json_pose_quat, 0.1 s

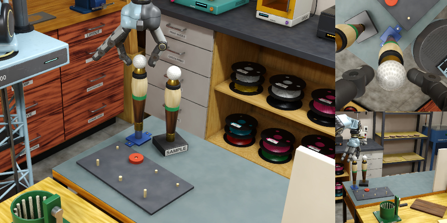R 593 149 1163, -1 0 -100, -80 -60 1, 46, tips 0 -36 176, 30 125 157, 0 33 178, -30 122 159. Base. Camera 1508 -875 1760, -54 69 -49, 77 63 4
{"arm": {"position": [0.593, 0.149, 1.163], "rotation": [0.002, 0.895, -0.445, -0.003], "gripper": 0.046, "thumb": [0.000, -0.036, 0.176], "index": [0.030, 0.125, 0.157], "middle": [0.000, 0.033, 0.178], "ring": [-0.030, 0.122, 0.159]}, "base": [0.000, 0.000, 0.000]}

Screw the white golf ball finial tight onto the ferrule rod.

{"arm": {"rotation": [0.002, 0.894, -0.448, -0.003], "gripper": 0.025, "thumb": [0.000, -0.031, 0.176], "index": [0.030, 0.124, 0.157], "middle": [0.000, 0.027, 0.178], "ring": [-0.030, 0.125, 0.156]}}
